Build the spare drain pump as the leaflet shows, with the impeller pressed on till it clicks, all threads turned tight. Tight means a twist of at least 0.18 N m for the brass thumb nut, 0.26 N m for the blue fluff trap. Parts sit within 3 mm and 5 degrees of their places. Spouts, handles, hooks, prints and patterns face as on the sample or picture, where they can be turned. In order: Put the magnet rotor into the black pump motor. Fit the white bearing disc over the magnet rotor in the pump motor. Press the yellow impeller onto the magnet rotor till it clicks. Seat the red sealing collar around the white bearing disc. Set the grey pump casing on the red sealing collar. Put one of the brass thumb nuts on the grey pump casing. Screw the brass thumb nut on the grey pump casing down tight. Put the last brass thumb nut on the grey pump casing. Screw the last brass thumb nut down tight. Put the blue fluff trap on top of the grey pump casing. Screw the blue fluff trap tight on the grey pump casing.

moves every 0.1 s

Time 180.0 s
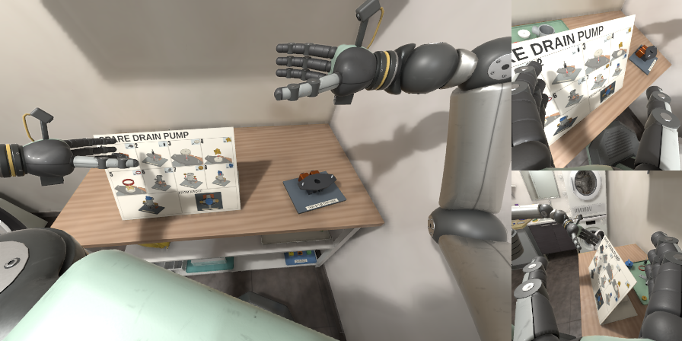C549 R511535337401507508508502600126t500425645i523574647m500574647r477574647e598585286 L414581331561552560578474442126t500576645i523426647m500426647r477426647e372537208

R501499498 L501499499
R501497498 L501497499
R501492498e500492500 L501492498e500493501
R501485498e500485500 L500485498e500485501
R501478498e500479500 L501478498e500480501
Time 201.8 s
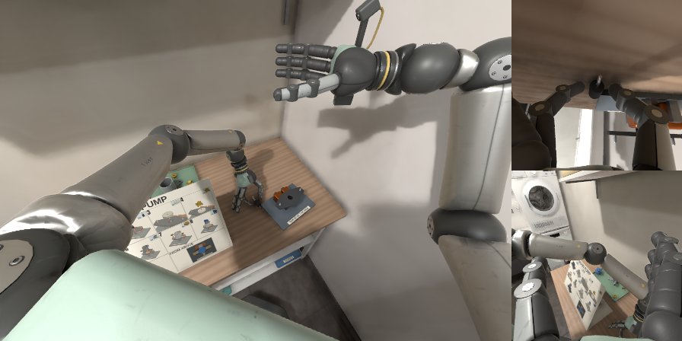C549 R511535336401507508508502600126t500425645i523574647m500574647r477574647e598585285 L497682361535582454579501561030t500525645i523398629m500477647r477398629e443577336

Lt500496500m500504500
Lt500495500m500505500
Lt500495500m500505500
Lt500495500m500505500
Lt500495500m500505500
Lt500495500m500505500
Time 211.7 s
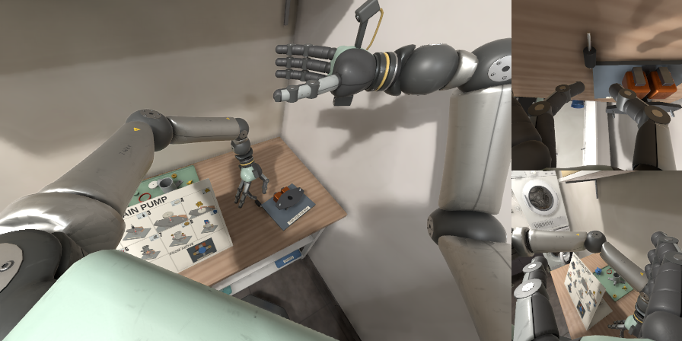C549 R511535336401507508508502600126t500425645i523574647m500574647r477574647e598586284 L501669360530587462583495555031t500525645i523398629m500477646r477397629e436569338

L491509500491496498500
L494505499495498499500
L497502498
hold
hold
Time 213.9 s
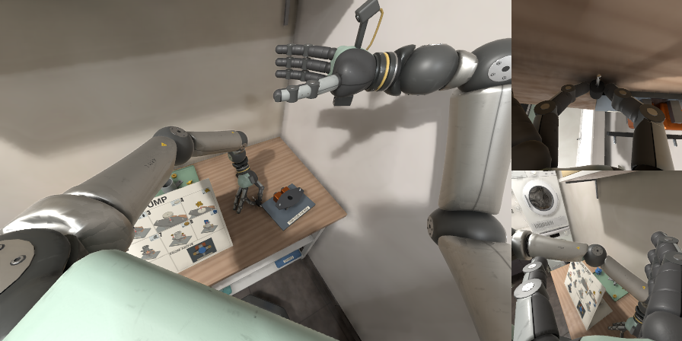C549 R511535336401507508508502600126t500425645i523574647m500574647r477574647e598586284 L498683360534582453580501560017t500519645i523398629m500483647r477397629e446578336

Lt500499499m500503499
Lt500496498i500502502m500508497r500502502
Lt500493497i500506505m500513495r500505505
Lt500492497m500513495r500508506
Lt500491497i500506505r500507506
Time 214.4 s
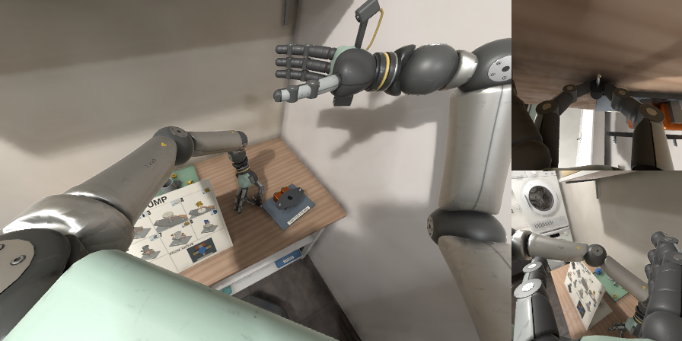C549 R511535336401507508508502600126t500425645i523574647m500574647r477574647e598586284 L498683360534582453580501560014t500518645i523401632m500485646r477400632e446578336

L500499498i500506505r500506505
Li500507505r500507505
Lr500506504
L500498498i500507504
L500496499i500507504r500504502
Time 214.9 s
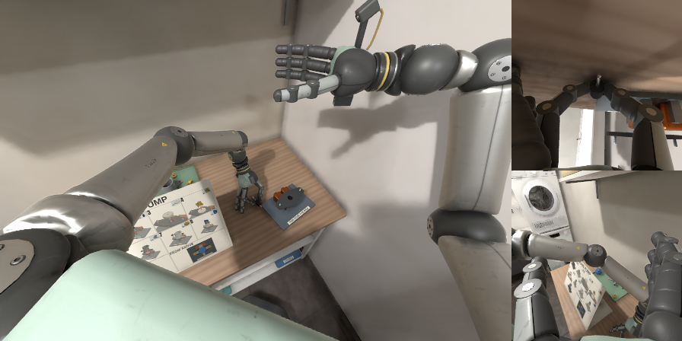C549 R511535336401507508508502600126t500425645i523574647m500574647r477574647e598586285 L498682360534582453580501560014t500517645i523408637m500486646r477411640e446578336

L500494499i500507504r500505503
L500492498i500507504r500505503
L499489498i500507504r500505502
L499485498i500507504r500503501
L500485498i500506503r500502501
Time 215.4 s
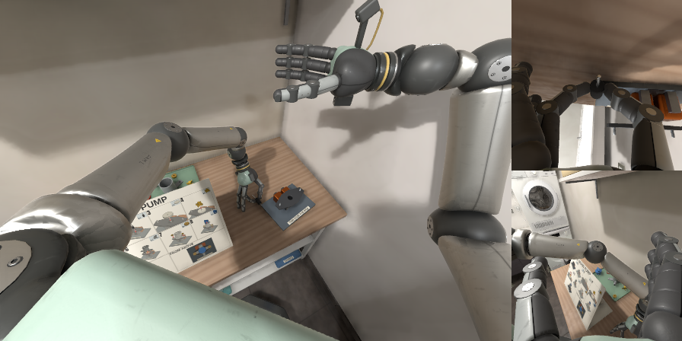C549 R511535336401507508508502600126t500425645i523574647m500574647r477574647e598586284 L498678360534582453580501560014t500517645i523418643m500486646r477418643e443575337

L500486498r500504502
L500489498
hold
hold
hold
hold
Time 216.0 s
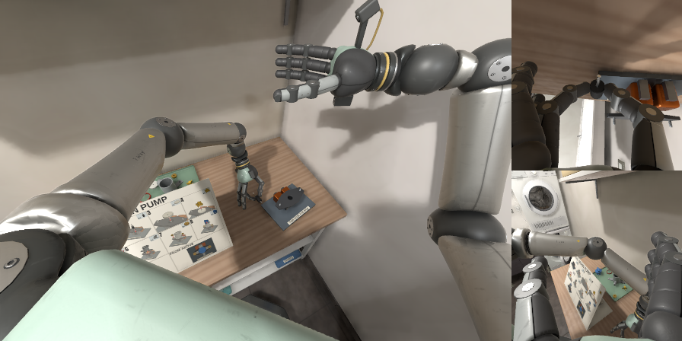C549 R511535336401507508508502600126t500425645i523574647m500574647r477574647e598586284 L498674361534582453580501560014t500517645i523422645m500486646r477422645e440572337

L500489497
L501479497502500500500
L506473497509504502500
L511472495516508503500
L517473494523511504500
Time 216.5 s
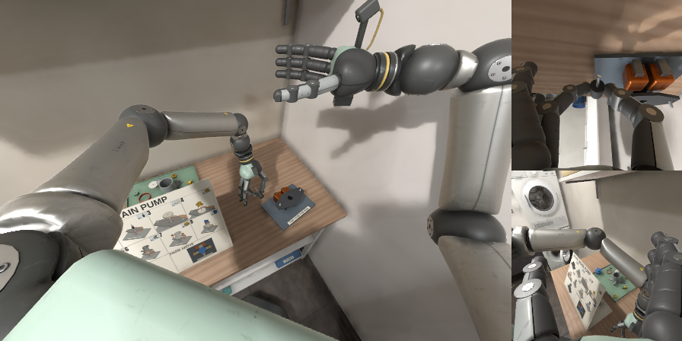C549 R511535336401507508508502600126t500425645i523574647m500574647r477574647e598586284 L501664360530588462584495554014t500517645i523422645m500486646r477422645e433565338

L520478493527512505500
L522480492529513505500
L522482492529514505500e510479503
L522485492529514505500e517480504
L522487492529514505500
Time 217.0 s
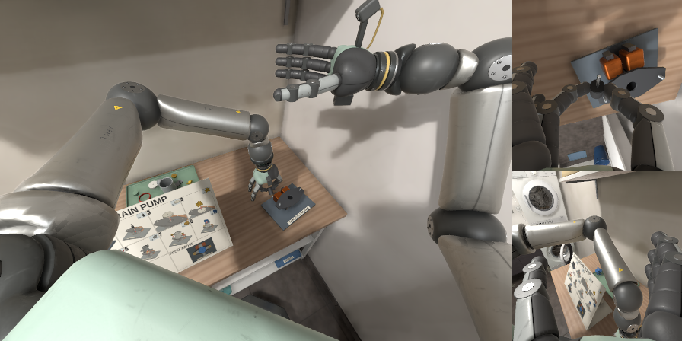C549 R511535336401507508508502600126t500425645i523574647m500574647r477574647e598586285 L513654358516598512596481521014t500517645i523422645m500486646r477422645e433553339

L522489492529513505500
L522491493529513506500
L523493493529513506500
L522495493529513505500
L521497493527513504500
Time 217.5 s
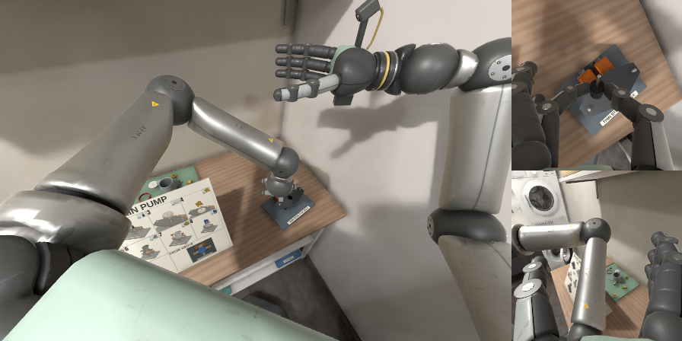C549 R511535336401507508508502600126t500425645i523574647m500574647r477574647e597585285 L523650356516583553599488490014t500517645i523422645m500486646r477422645e454549339

L520499493525512504500
L518504494521509504500
L515509496517507503500
L511510497512505501500
L506509497507503501500
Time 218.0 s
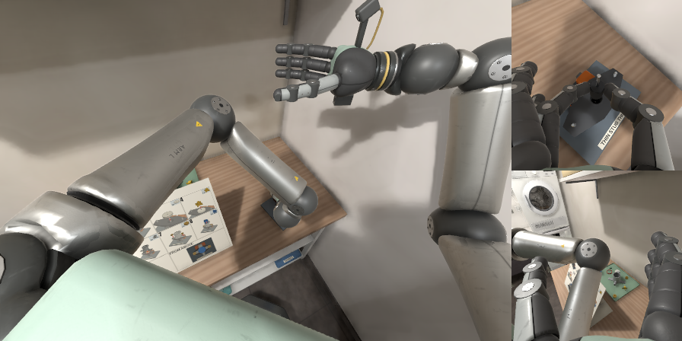C549 R511535336401507508508502600126t500425645i523574647m500574647r477574647e597585285 L533653354523560576596501471014t500517645i523422645m500486646r477422645e474557334

L502505498
L500500499502501500500
hold
L499499498500500500500
L499501498
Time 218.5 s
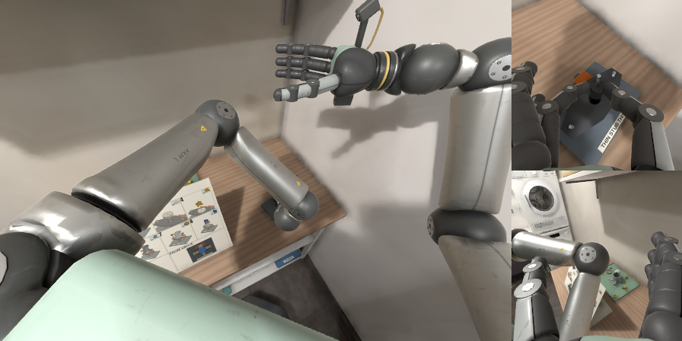C549 R511535336401507508508502600126t500425645i523574647m500574647r477574647e597586285 L534654354523559577595502470014t500517645i523422645m500486646r477422645e477559333

L498508499
L498515500
L499519500
L499520499e500513498
L499517498e497514499
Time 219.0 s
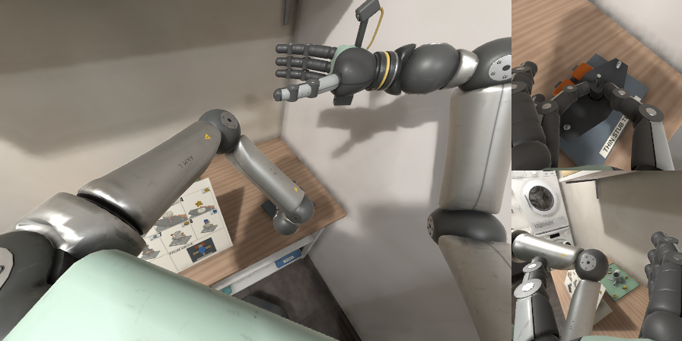C549 R511535336401507508508502600126t500425645i523574647m500574647r477574647e597585285 L534663354523559577595502470014t500517645i523422645m500486646r477422645e477564332

L499512498e496510501
L499506499e498504500
Le499500500
hold
hold
Lt500494498m500510496
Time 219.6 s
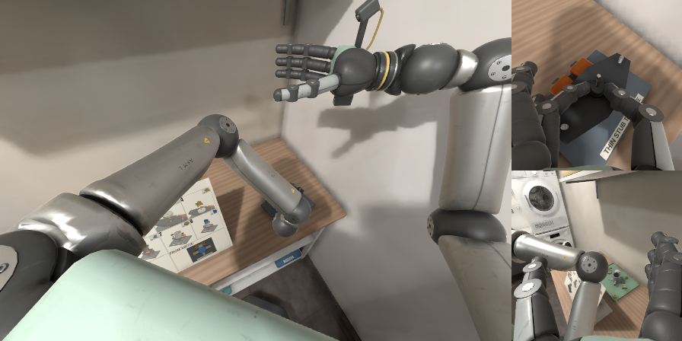C549 R511535336401507508508502600126t500425645i523574647m500574647r477574647e597586285 L534665354523559577595502470014t500517645i523422645m500485646r477422645e476567333

L499499499t500498499m500503499
Lt500501500m500499500
L499496499
L499488499t500501500
L497480500500499500500t500501500m500499500
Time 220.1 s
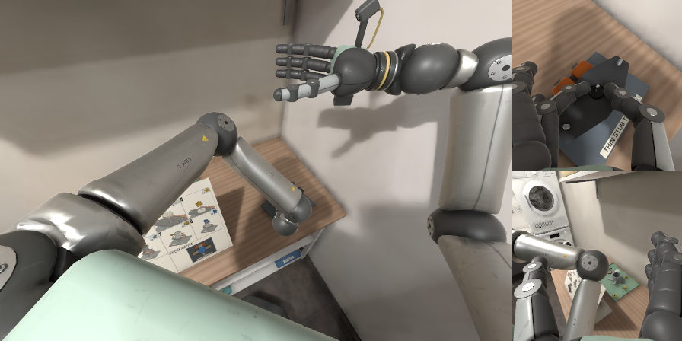C549 R511535336401507508508502600126t500425645i523574647m500574647r477574647e597585285 L534663354523559577595502470017t500518645i523422645m500484647r477422645e475566333

L487476506499496500500t500504500i500494497m500496500r500494497
L475477513498491500500t500507500i500487493m500493500r500486492
L461486521496486500500t500510500i500486492m500490500r500481489
L450494527495483501500t500512500i500487491m500489500
L444498530494481501500t500513500i500488491m500488500r500489491e468488509
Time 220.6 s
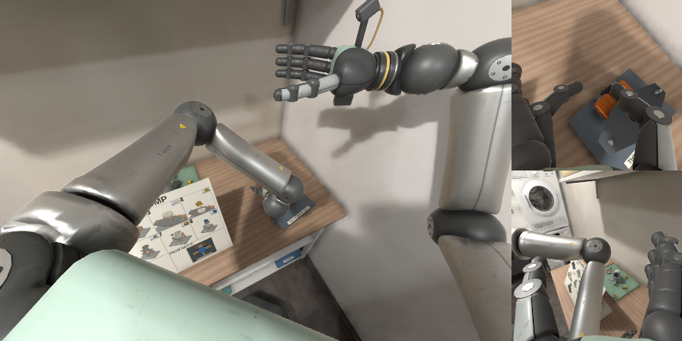C549 R511535336401507508508502600126t500425645i523574647m500574647r477574647e597586285 L518655363508563577599501488035t500527645i523408637m500474647r477405636e463562337

L444499529494481500500t500509500i500491493r500493494e472481507
L444499526494481499500e469483505
L443498524494480499500i500496497
L442499522494480499500
L441499521494480499500r500499499
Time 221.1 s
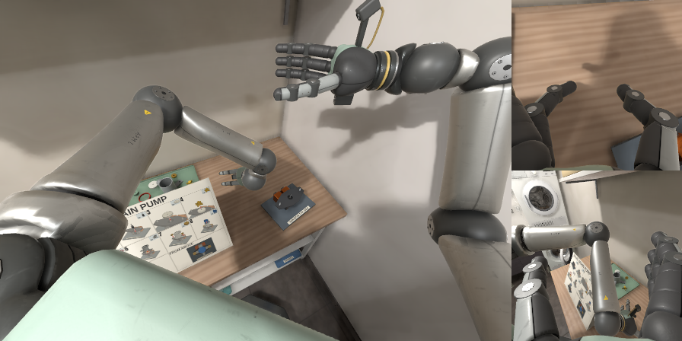C549 R511535336401507508508502600126t500425645i523574647m500574647r477574647e597585285 L486655377483572567597501524052t500536645i523397629m500466647r477398630e444555340

L441499519495481498500
L441498516495481498500
L439498514494480498500
L438499512494480497500e463496493
L438499509495480496500e464496492
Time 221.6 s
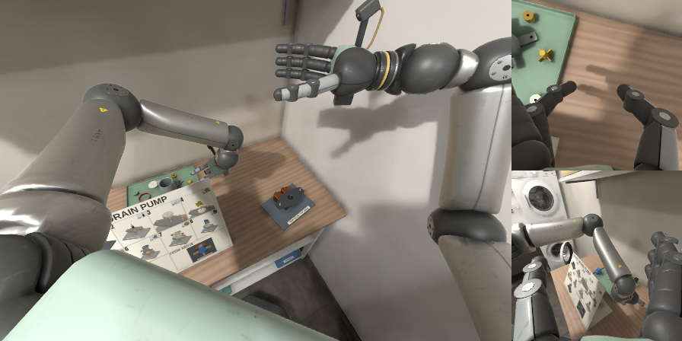C549 R511535336401507508508502600126t500425645i523574647m500574647r477574647e598586285 L450655386463580547579501561052t500536645i523397629m500466647r477398629e423553337

L438498507496480496500e466497490
L437499505496480496500
L438499502496481496500
L438498500497481495500
L438498498497481495500
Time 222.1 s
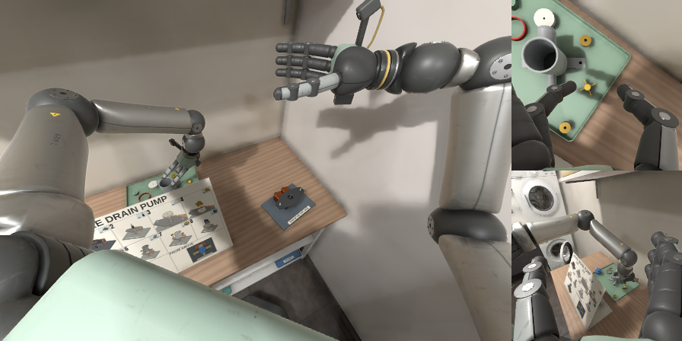C549 R511535336401507508508502600126t500425645i523574647m500574647r477574647e598585285 L416655387457586526552500586052t500536645i523397629m500466647r477398629e403552329

L437499495497481495500
L438499493498481495500
L438499491499481495500
L439499490499481495500
L444504489499483495500
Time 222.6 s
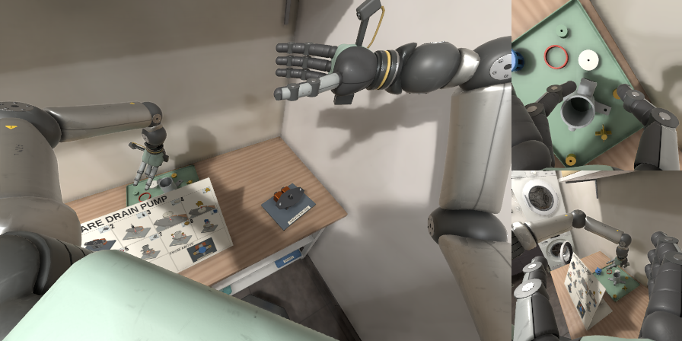C549 R511535336401507508508502600126t500425645i523574647m500574647r477574647e598585285 L382655383460591507518500598052t500536645i523397629m500466647r477398629e388553319

L454510491499486496500
L472519494500492498500
L490525497500497499500
L499522498
L502515499
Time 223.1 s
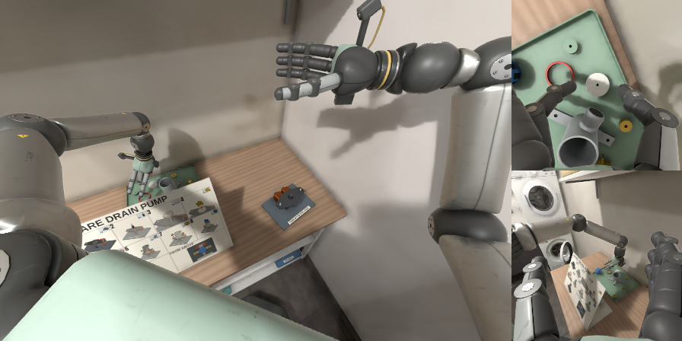C549 R511535336401507508508502600126t500425645i523574647m500574647r477574647e598585285 L372666381463593502508501600052t500536645i523397629m500466647r477398629e388559318

L501506499
L501501498
hold
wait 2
L501498499
hold
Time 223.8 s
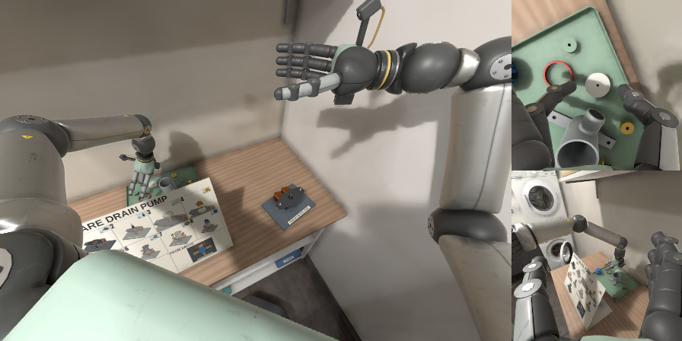C549 R511535336401507508508502600126t500425645i523574647m500574647r477574647e598585285 L372668381463593502508501600052t500536645i523397629m500466647r477398629e388559319

L502497499
hold
L501498499
hold
hold
L502508500500497500500
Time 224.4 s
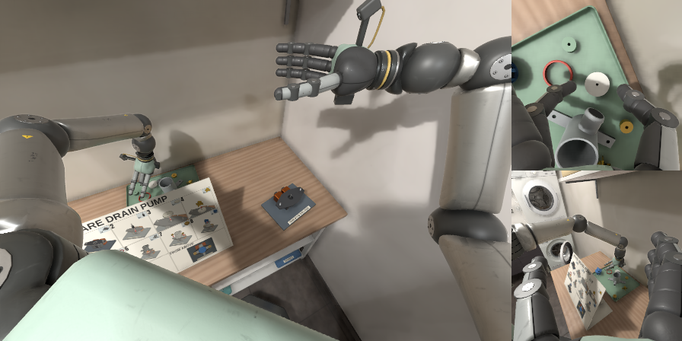C549 R511535336401507508508502600126t500425645i523574647m500574647r477574647e598585285 L372667381463593502508501600052t500536645i523397629m500466647r477398629e388559319

L503517501500495500500
L503522500
L502523499501499500500
L500519499
L500512498
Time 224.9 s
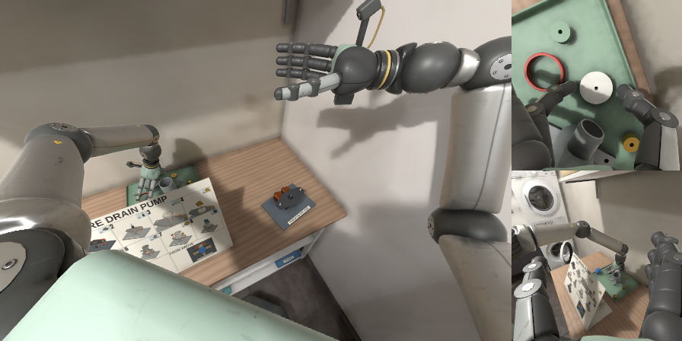C549 R511535336401507508508502600126t500425645i523574647m500574647r477574647e598585285 L372679382462593501503501600052t500536645i523397629m500466647r477398629e394566322

L501505498500500500500
hold
hold
hold
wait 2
L500498498
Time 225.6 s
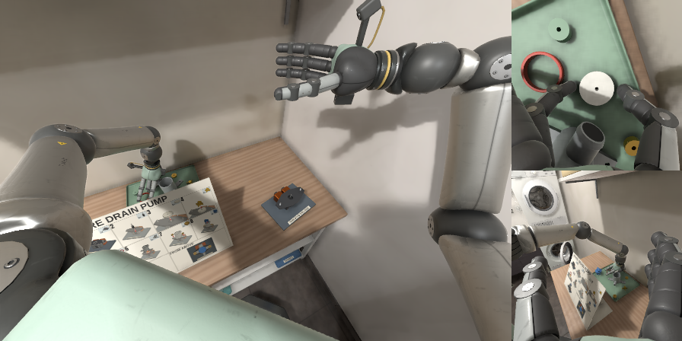C549 R511535336401507508508502600126t500425645i523574647m500574647r477574647e598585285 L373680382463593501503501600052t500536645i523397629m500466647r477398629e395567323

L499498498
hold
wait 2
Lt500497500m500504500
Lt500495500m500505500
Lm500505500
